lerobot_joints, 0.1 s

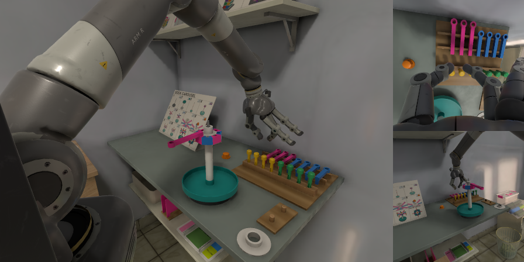R joints 40 42 -7 80 -21 50 92, 543 -535 154, 8 -32 -94, -82 -57 12, 19, tips 0 -22 175, 30 123 158, 0 20 178, -30 122 160. Torso joints 696. Base. Camera -177 -198 444, 94 -9 -33, -11 -99 -4
{"j1.pos": 39.5, "j2.pos": 41.6, "j3.pos": -7.1, "j4.pos": 79.9, "j5.pos": -20.6, "j6.pos": 49.5, "j7.pos": 91.8, "grip.pos": 12, "thumb_x.pos": 0.0, "thumb_y.pos": -22.1, "thumb_z.pos": 175.4, "index_x.pos": 30.3, "index_y.pos": 123.2, "index_z.pos": 158.4, "middle_x.pos": 0.0, "middle_y.pos": 19.9, "middle_z.pos": 177.6, "ring_x.pos": -30.3, "ring_y.pos": 121.9, "ring_z.pos": 159.5, "t1.pos": 696.3, "forward.pos": 0.0, "left.pos": 0.0, "turn_left.pos": 0.0}

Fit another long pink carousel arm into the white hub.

{"j1.pos": 39.0, "j2.pos": 49.4, "j3.pos": -8.2, "j4.pos": 72.1, "j5.pos": -19.6, "j6.pos": 46.8, "j7.pos": 95.1, "grip.pos": 12, "thumb_x.pos": 0.0, "thumb_y.pos": -22.3, "thumb_z.pos": 175.3, "index_x.pos": 30.3, "index_y.pos": 125.4, "index_z.pos": 156.8, "middle_x.pos": 0.0, "middle_y.pos": 20.0, "middle_z.pos": 177.5, "ring_x.pos": -30.3, "ring_y.pos": 126.0, "ring_z.pos": 155.5, "t1.pos": 696.3, "forward.pos": -0.1, "left.pos": 0.0, "turn_left.pos": 0.0}
